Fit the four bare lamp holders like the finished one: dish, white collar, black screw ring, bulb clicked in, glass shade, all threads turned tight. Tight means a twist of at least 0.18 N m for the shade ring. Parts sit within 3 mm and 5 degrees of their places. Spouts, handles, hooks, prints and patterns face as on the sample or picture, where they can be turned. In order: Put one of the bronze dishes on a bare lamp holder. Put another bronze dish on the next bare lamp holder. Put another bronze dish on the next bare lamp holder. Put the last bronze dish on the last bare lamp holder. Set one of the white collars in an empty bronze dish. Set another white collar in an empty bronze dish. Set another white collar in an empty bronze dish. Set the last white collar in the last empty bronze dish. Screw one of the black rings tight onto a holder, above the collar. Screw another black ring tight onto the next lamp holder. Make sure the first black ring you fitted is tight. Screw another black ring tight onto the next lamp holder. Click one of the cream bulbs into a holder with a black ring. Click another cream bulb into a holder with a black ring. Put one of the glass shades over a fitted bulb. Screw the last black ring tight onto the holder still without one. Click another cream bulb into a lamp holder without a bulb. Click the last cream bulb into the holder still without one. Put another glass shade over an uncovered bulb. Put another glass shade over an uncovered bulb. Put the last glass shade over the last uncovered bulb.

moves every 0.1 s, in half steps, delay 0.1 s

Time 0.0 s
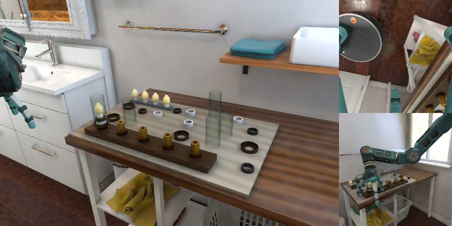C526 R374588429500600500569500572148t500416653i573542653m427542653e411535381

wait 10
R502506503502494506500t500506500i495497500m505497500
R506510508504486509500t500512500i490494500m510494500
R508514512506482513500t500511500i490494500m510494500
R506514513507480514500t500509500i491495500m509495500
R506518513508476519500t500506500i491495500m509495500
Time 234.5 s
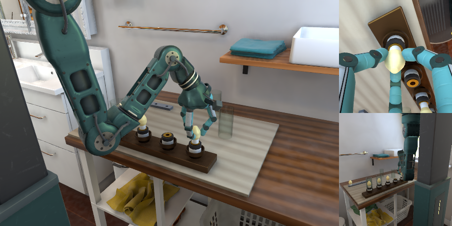C526 R517599424501600500400501492024t500479651i517510651m482510651e454581395

hold
hold
R501514502
R501506502
R501500502
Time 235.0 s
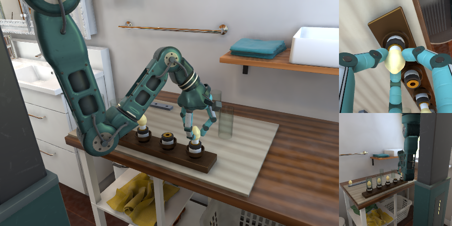C526 R517600423501600500400501492024t500479651i517510651m482510651e454582395

R501496502
R500496500
R500496500
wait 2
Rt500513494i484491491m516491491
R501498502t500499500i499500500m501500500
Ri501500500m499500500
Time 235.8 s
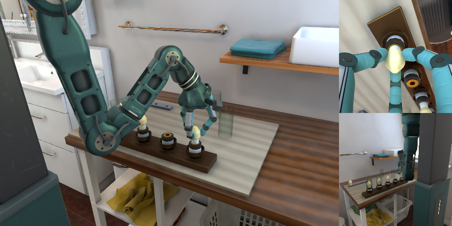C526 R517599424500600500400500492025t500479651i517510651m482510651e455581395

R500496500t500499500i501501500m499501500
R500482500t500499500m499501500
R500464503t500498499i501501499m498501499
R491448515500494500500t500495500i506503500m495503500
R482442529500486500500
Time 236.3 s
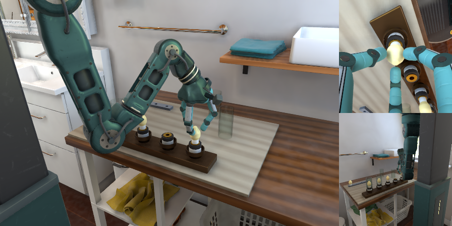C526 R517594424501600500400501491031t500476651i520511651m479512651e457581396

R466452551500476500500t500496501i505503501m496502501
R455468570501468502500
R451482581500464503500
R451490584498462501500
R450494586500462500500
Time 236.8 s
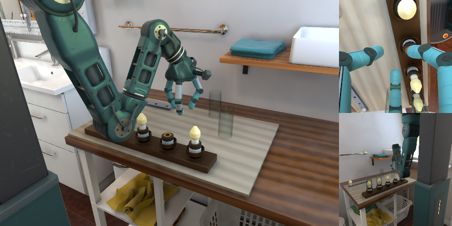C526 R507584441500600500406500466041t500471652i525515652m475514652e462579405

R452494588501462502500
R451492591501462502500
R451492594501464502500
R451494596501466502500
R452496598501466502500
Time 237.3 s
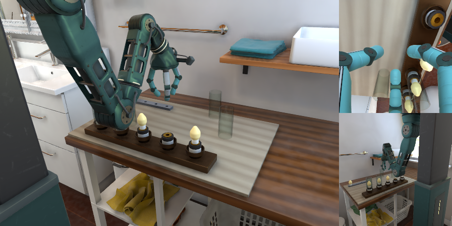C526 R494582465500600499423500436041t500471652i525515652m475514652e461576416

R452498598503468500500
R453502597503472500500
R455506598503474500500
R456506600500476500500
R456508600500476500500
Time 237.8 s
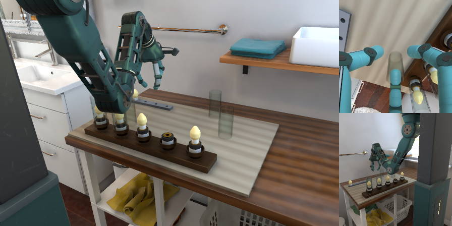C526 R481583491500600499444500417041t500471652i525515652m475514652e458571430

R457510599503478500500
R456510597503480500500
R455510598503480500500
R456508600503482500500
R456508600503482500500
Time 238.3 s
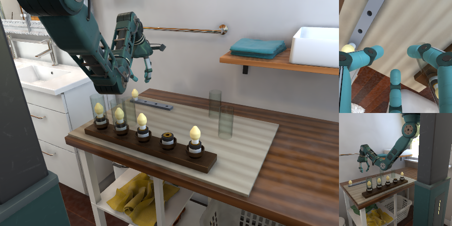C526 R469585518500600499462499408041t500471652i525515652m475514652e454562444

R456506600503482500500
R458506596503484500500
R462504585503488500500
R468504573503492500500
R479502552502494499500
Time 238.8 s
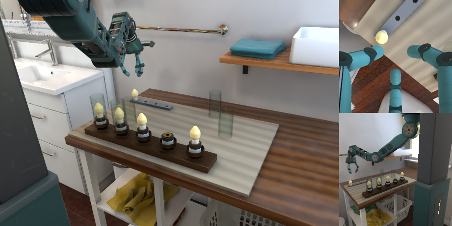C526 R457587542500600499475499403042t500471652i525515652m475514652e450545460

R487502533
R495502516
hold
R503500500501500502500
hold
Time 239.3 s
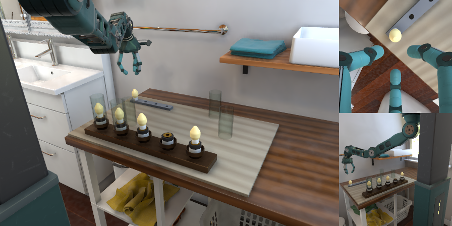C526 R454587549501600500477500403042t500471652i525515652m475514652e448535466

hold
hold
hold
R500504500
R500516500e500518500
R500532500e500536500
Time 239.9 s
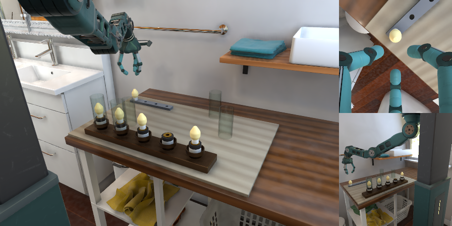C526 R454588549500600500477500403042t500471652i525515652m475514652e448536466

R500548500e500548500
R501554502e500548500
R500554500e500548500
R500546500e500546500
R500536500e500544500
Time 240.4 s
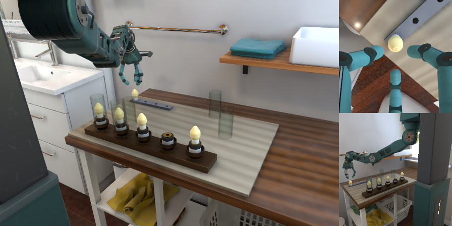C526 R454601549500600500477500403042t500471652i525515652m475514652e448547466

R502518499e500530500
hold
hold
hold
hold
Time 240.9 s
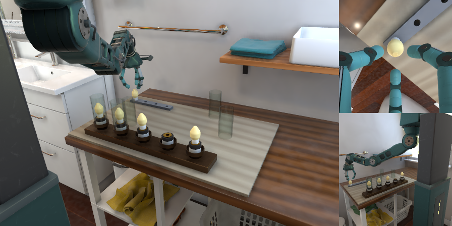C526 R454605549500600500477500403042t500471652i525515652m475514652e448553466

R498518501
R498534501t500502500i498499500m502499500
R500540500t500501500
R500538500t500505499i493496498m507496498
R500530500t500504500i497498500m503498500
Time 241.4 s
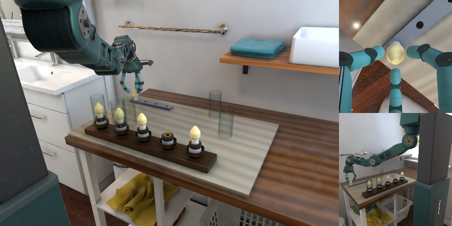C526 R454611549500600500477500403038t500472652i524514652m476514652e448553466

R500516500i496498501m503498501
R500506500t500503501i498499501m502499501
Rt500504500i496498500m503498500
Rt500504500i495497500m504497500
Rt500502499i495497498m504498498
Rt500507497i489494495m510494495
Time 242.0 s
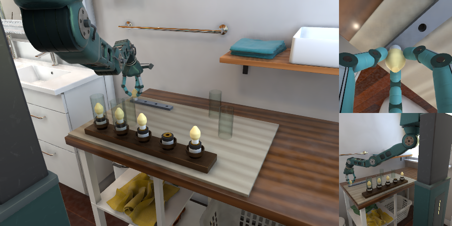C526 R454614549500600500477500403028t500477653i519511653m481511653e448553466

R500496500t500512494i484491490m516491491e499496498
R500484500m516491491e500484500
R500470500t500512495e500470500
R500458500i485491492e500462500
R500450500e499462498
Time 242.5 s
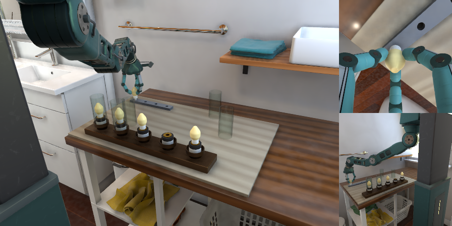C526 R454611549500600500477500403025t500479652i518510652m482510652e448550465

R500452500e499464498
R499460498e499464498
R500464500e500462500
R500464500e500462500
R502464499e500462500
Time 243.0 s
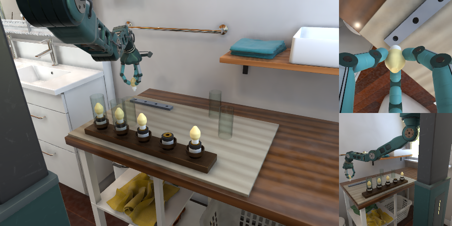C526 R454599549500600500477500403025t500478652i518510652m482510652e448540465

R502460499e500460500
R500460500e500460500
R500462500e500462500
R500462500e500462500
R500462500e500462500
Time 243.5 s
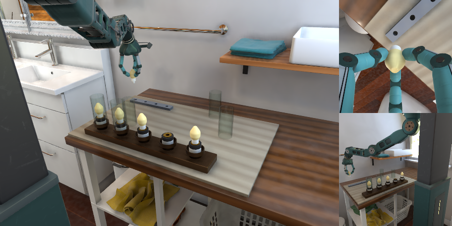C526 R454589549500600500477500403025t500478652i518510652m482510652e448530465

R500462500e500462500
R500462500e500462500
R500462500e500462500
R500464500e500462500
R500464500e499462498
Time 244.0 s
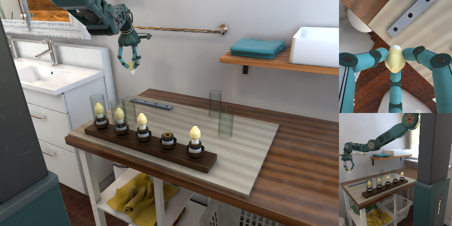C526 R454579549500600500477500403025t500478652i518510652m482510652e448520465

R500462500e499462498
R500466500e499462498
R500474497e500462500
Re500476500
R500498500
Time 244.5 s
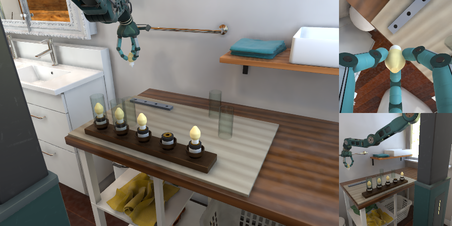C526 R454570549500600500477500403025t500478652i518510652m482510652e448509465

hold
hold
hold
R507500482500502500500
R515504463500506500500
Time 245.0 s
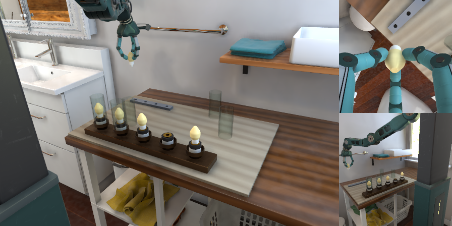C526 R454570549500600500477500403025t500478652i518510652m482510652e448508465

R525512435500512500500
R531514416500520500500
R535518402500528500500
R538516399500534500500
R539518397497538500500
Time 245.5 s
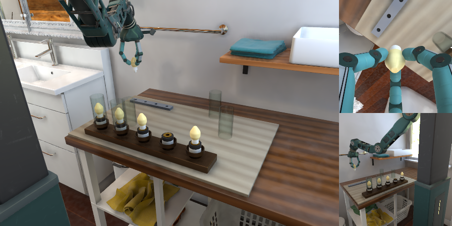C526 R461573531500600501463501407025t500479652i518510652m482510652e450529450

R538518399497538500500
R537520401497538500500
R537518401499538498500
R538518402499540498500
R538518402498540501500
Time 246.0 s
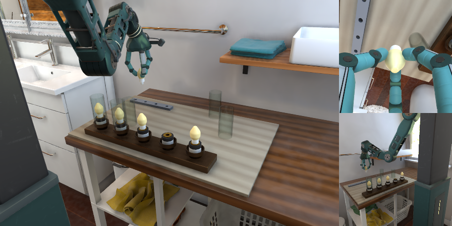C526 R471577504500600501434501425025t500479652i518510652m482510652e451544430

R535518405498540501500
R535518407497538500500
R534518410497538500500
R533518411499538498500
R531516416499538498500
